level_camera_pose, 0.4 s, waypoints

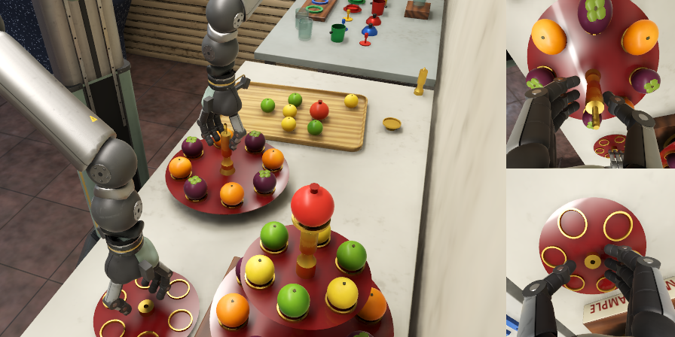R -215 740 528, 0 100 0, 67 0 75, 43, tips 0 -32 145, 23 29 146, 0 29 146, -23 29 146. L -70 646 906, 0 100 -1, 76 0 -65, 34, tips 0 27 145, 23 -24 147, 0 -24 146, -23 -24 147. Base. Camera 1585, 0 63 78, 100 0 0
R446685382500600500567500575043t500500500i500500500m500500500r500500500 L482662477500600499576500435034t500500500i500500500m500500500r500500500 B500500500

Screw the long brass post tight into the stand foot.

L482662477499600499598501519032t500498499
